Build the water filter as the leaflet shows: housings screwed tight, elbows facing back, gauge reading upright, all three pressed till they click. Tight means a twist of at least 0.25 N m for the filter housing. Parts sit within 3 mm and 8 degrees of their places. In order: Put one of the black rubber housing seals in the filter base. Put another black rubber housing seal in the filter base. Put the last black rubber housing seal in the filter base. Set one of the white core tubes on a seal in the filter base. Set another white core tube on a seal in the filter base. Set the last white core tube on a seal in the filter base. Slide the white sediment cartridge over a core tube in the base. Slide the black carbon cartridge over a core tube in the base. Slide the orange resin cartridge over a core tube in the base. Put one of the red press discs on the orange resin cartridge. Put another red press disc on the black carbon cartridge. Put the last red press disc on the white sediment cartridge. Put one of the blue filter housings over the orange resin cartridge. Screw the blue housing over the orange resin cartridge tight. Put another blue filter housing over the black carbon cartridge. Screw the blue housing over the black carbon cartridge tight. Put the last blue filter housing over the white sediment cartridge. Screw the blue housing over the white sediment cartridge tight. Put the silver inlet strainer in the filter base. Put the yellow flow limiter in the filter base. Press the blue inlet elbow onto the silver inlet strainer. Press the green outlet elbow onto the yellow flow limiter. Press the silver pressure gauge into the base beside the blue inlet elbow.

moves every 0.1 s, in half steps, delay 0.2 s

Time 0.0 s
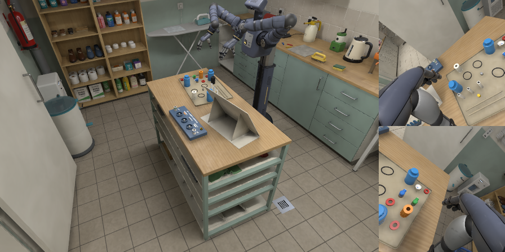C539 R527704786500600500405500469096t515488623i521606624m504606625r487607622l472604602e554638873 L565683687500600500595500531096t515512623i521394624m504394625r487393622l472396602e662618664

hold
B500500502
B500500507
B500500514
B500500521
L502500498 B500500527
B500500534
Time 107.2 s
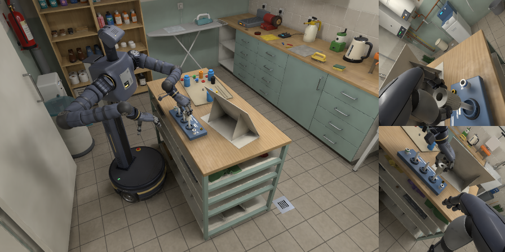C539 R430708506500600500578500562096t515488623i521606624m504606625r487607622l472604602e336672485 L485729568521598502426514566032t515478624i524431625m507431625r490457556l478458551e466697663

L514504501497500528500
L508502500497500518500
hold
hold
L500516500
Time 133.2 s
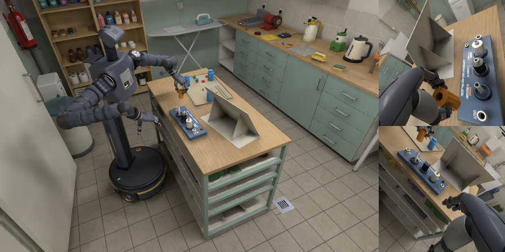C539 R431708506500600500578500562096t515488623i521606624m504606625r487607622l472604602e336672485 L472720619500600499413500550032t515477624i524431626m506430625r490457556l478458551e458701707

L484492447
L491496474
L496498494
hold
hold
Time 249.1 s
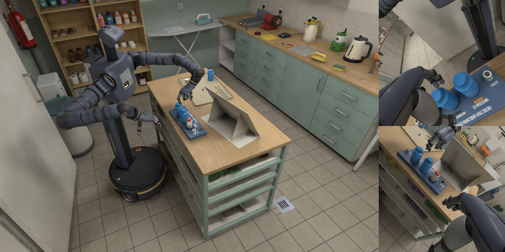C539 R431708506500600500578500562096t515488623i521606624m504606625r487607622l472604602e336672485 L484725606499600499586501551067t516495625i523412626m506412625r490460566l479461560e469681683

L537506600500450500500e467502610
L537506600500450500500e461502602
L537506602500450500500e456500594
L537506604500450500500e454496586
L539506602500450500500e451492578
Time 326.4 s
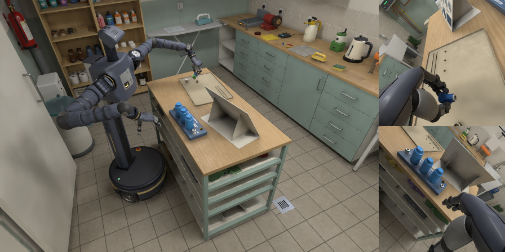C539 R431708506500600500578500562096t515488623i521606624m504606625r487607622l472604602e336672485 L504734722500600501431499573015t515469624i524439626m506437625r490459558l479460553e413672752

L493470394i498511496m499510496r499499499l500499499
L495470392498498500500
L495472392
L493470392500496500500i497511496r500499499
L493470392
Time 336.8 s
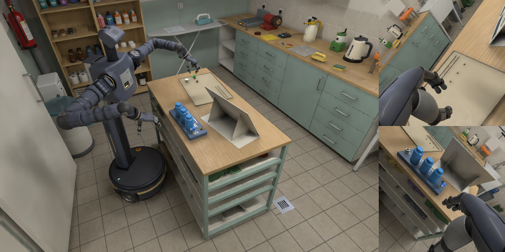C539 R430707506500600500578500562096t515488623i521606624m504606625r487607622l472604602e336672485 L497715698499600499400499500035t515478624i524428625m506428625r490460566l479461560e411672752

L501512610500484500500e450490510
L501510612500484498500e454492508
L501512612502484498500
L501512610502484500500
L501520608500484500500
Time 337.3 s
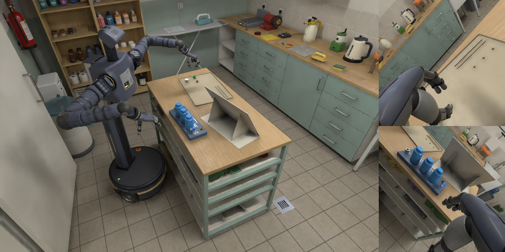C539 R431707506501600500578500562096t515488623i521606624m504606625r487607622l472604602e336672485 L498718728499600500401499485035t515478624i524428625m506429625r490460566l479461560e398669755

L503532604500484500500
L502554592502486500500
L501574576502488498500
L500590550
L499596526
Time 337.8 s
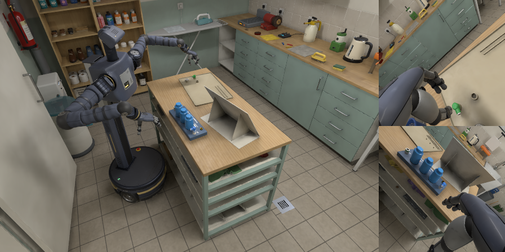C539 R430708506501600500578500562096t515488623i521606624m504606625r487607622l472604602e336672485 L499728755499600500404499472035t515478624i524428625m506428625r490460566l479461560e397667755

L500582510
L500560502
L500530498
L498510498
hold
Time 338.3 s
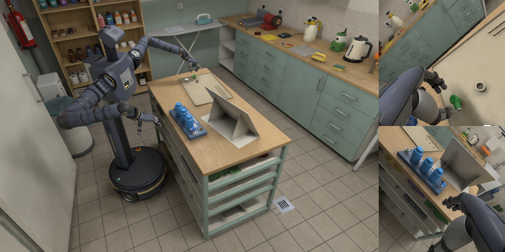C539 R431708506500600500578500562096t515488623i521606624m504606625r487607622l472604602e336672485 L499749761500600500405500470035t515478624i524428625m506429625r490460566l479461560e402669755

L500498500
Lt500504500i500496500m500495500
Lt500508500i500492500m500492500
Lt500507500
hold
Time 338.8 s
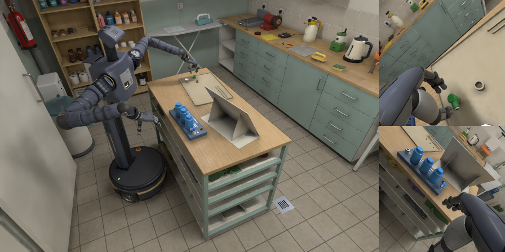C539 R431708506500600500578500562096t515488623i521606624m504606625r487607622l472604602e336672485 L499749761500600500405500470039t515480624i524426625m506426625r490460566l479461560e401669755

Li500499500
hold
L500504500
L500522500
L500540498
L500542498
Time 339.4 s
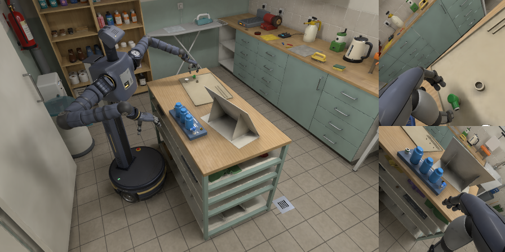C539 R430708506500600500578500562096t515488623i521606624m504606625r487607622l472604602e336672485 L499750761500600500405501470050t515486624i524421625m506421625r490460566l479461560e402669755

L500536500
L498520502
L498506500
hold
hold
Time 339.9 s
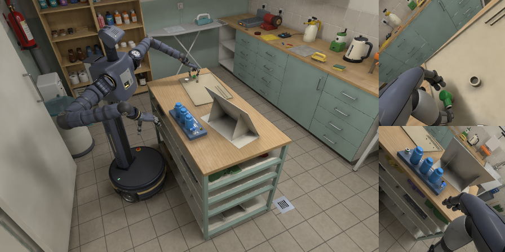C539 R431708506500600500578500562096t515488623i521606624m504606625r487607622l472604602e336672485 L499758760500600500405500470050t515486624i524421625m506421625r490460566l479461560e405671754

L500502500t500495500i500504500m500504500
L500506500i500505500
Lt500495500i500505500m500504500
Lt500496500i500505500m500504500
Lt500496500i500505500m500504500
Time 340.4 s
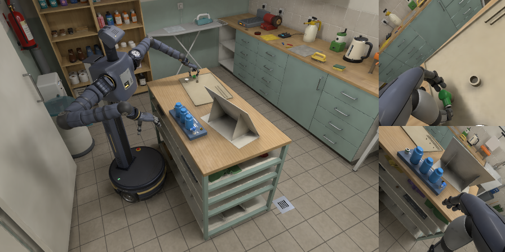C539 R431708506500600500578500562096t515488623i521606624m504606625r487607622l472604602e336672485 L499759760500600500405500470041t515481624i524425625m506424625r490460566l479461560e406671754

Lt500496500i500505500m500504500
Lt500496500i500505500m500504500
Lt500496500i500505500m500504500
Lt500501500i499500500m500504501
L500496500t500501500i500499500m500504501
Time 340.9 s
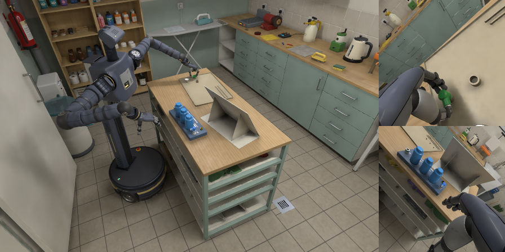C539 R431708506500600500578500562096t515488623i521606624m504606625r487607622l472604602e336672485 L499759760500600500405500470031t515477625i524431626m506431625r490460566l479461560e406671754

L500474500t500497500i500502500m501500500
L498450494t501488498i500507499m500502498r500500499l500500499e474494505
L491434470t501482496i499510498m500505497r500500497l501500497e464490506
L483434445500498500500m500507497e462492506
L476456419t502483496r500500497l501499497
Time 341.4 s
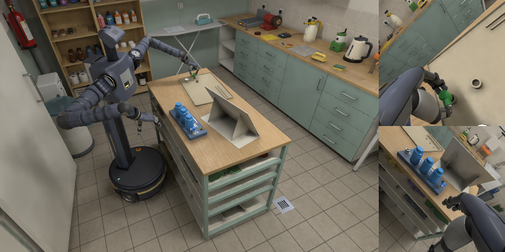C539 R431708506500600500578500562096t515488623i521606624m504606625r487607622l472604602e336672485 L498750758500600500405500470029t514476625i524432626m506432625r490460565l479461558e401669755

L474482401500498502500t503482495i498511497m500508497r500500497l501500497
L471496395500498502500t503479494i498512496m499509497r500500497l500500498
L471496395500498500500i498513496r500500497l500500498
L469494395498496500500t503479494r500500497l500500498
L469494393l500499498
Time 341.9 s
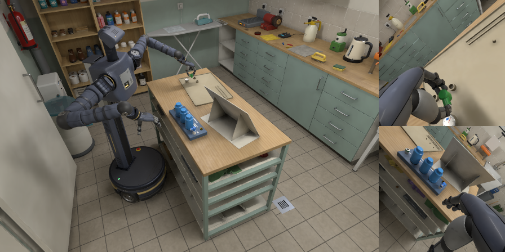C539 R431708506500600500578500562096t515488623i521606624m504606625r487607622l472604602e336672485 L491743733500600501405501468027t514475624i524432625m506433625r490460560l479461554e397668755

L471494393500498502500
L471496393500498500500r500499499l500499499
L471496393500498500500
L469494395500498502500
L469494395500498502500r499499499l500499499
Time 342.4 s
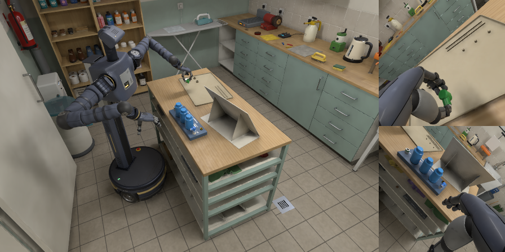C539 R431708506500600500578500562096t515488623i521606624m504606625r487607622l472604602e336672485 L482742704501600501406501465027t514475624i525432625m505433625r491460558l479459552e407671754

L471494393500498500500
L471494393500498500500
L469496393500496502500r500498499e606534445
L469496393
L471492393500498500500
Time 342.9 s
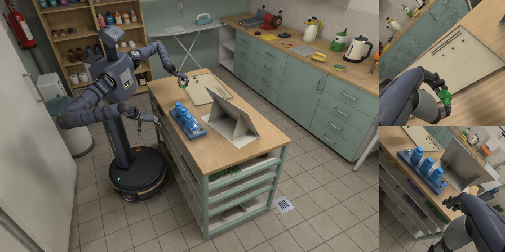C539 R430708506500600500578500562096t515488623i521606624m504606625r487607622l472604602e336672485 L474740675500600501407501462027t514475624i525432625m505434625r490458556l478458551e431680743

L469494393
L469496395500498502500e595528384
L469496395500496502500e590504374
L471492393e580486366
L471492395500498500500e566470365
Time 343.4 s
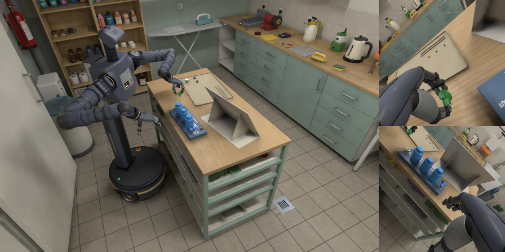C539 R431708506500600500578500562096t515488623i521606624m504606625r487607622l472604602e336672485 L466739647500600501408500460027t514475624i525432626m505434625r490457556l478458551e458688715

L472494403500498500500e548462368
L476496423500498500500e529470393
L483496445e515482425
L491496472e506492466
Le502492490
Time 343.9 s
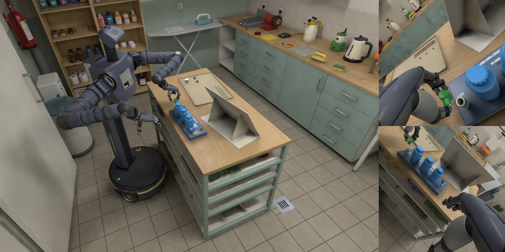C539 R430708506500600500578500562096t515488623i521606624m504606625r487607622l472604602e336672485 L459737623501600501409501458027t514475624i525432626m505434624r490457556l478458551e469681684

hold
L500500500
L500502500498500500500
L500508500494498500500
L500516502492494498500t504479494m501507498e500500510
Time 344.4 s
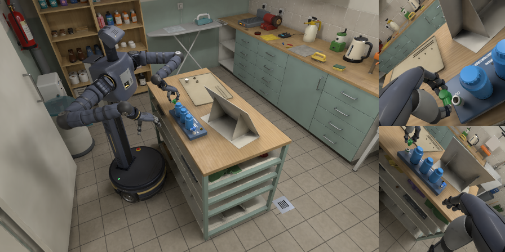C539 R431708506500600500578500562096t515488623i521606624m504606625r487607622l472604602e336672485 L459737622500600500409501458027t514475624i525432626m505434624r490457556l478458551e470680683

L500522504490494498500e498498508
L500524502490494498500e500496510
L498522502492496500500e498498504
L498518502e500492500
L500514500e500490492
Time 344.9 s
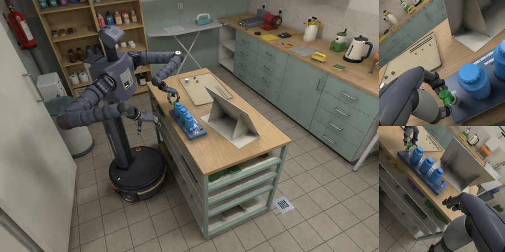C539 R431708506500600500578500562096t515488623i521606624m504606625r487607622l472604602e336672485 L459743623501600492411498454027t515475624i525432626m506434625r490457556l478458551e469680685

L500514500e502490494
hold
hold
L500500500
hold
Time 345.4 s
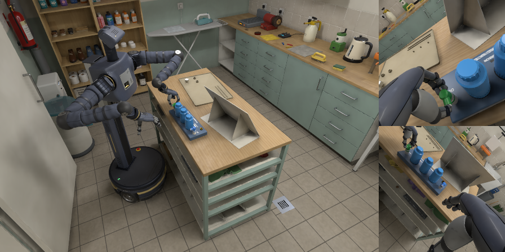C539 R431708506500600500578500562096t515488623i521606624m504606625r487607622l472604602e336672485 L459745623501600492411497454027t515475624i525432626m506434625r490457556l478458551e470678684

L500500500
hold
L500504500
L500510500i497514496
L500514500
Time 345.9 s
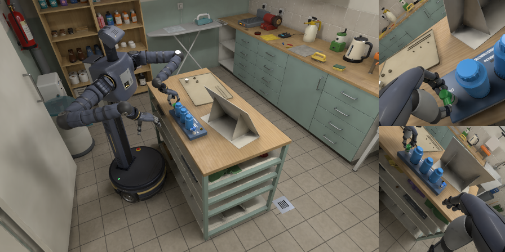C539 R431708506500600500578500562096t515488623i521606624m504606625r487607622l472604602e336672485 L459746623501600492411497454027t515475624i525432626m506434625r490457556l478458551e470678684

L500512500
L500510500
L500512500
L502514500
hold
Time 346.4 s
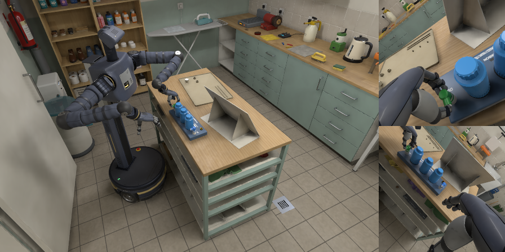C539 R430707506501600500578500562096t515488623i521606624m504606625r487607622l472604602e336672485 L459747623502600492411498454027t515475624i524432625m506434625r490457556l478458551e469679684

hold
L500506500
L500498502
L500496502
L500496500
L500496500
